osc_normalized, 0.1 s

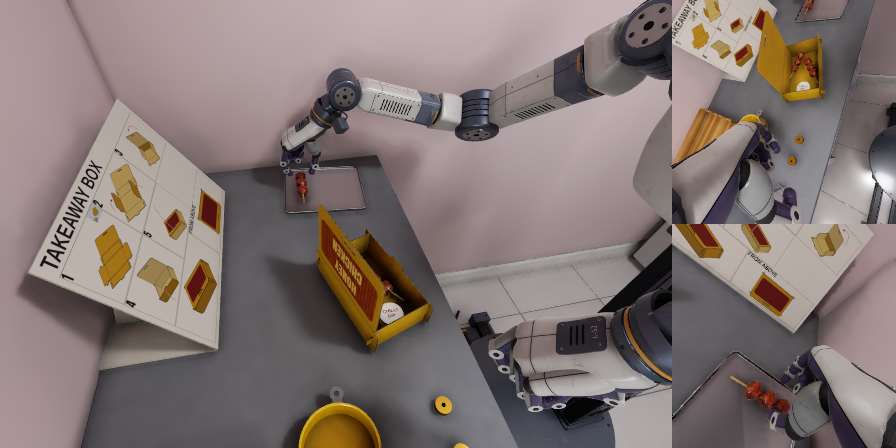R 591 -497 56, -1 0 -100, 100 -10 -1, 23, tips 15 20 124, 15 73 125, 7 43 74, -10 40 66, -22 39 60. L 401 119 192, -24 20 -95, -74 60 31, 32, tips 15 -15 108, 15 -79 109, 6 -44 74, -10 -40 66, -21 -39 59. Base. Camera 672 202 593, -17 -67 -72, -97 23 1

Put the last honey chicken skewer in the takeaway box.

[-0.002, -0.002, -0.063, 0.000, 0.000, 0.000, 0.54, 0.002, 0.012, -0.001, 0.000, -0.013, 0.000, 0.000, 0.000, 0.000, 0.000, 0.000, 0.000, 0.000, 0.000, 0.000, 0.000, 0.000, 0.000, 0.000, 0.000, 0.000, 0.33, 0.000, 0.000, 0.000, 0.000, 0.000, 0.000, 0.000, 0.000, 0.000, 0.000, 0.000, 0.000, 0.000, 0.000, 0.000, 0.000, 0.000, 0.000]
